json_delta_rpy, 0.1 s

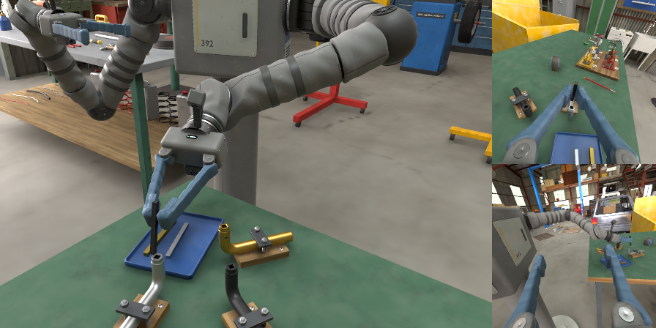R 304 -228 1171, 16 98 -7, 99 -16 3, 124. L 737 109 1003, 93 -3 -36, -3 -100 0, 5. Camera 1158 348 1326, -86 -23 -45, -27 96 2

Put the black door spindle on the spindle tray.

{"left": {"position": {"x": -0.1, "y": 0.1, "z": 0.3}, "grip": 0.00}}
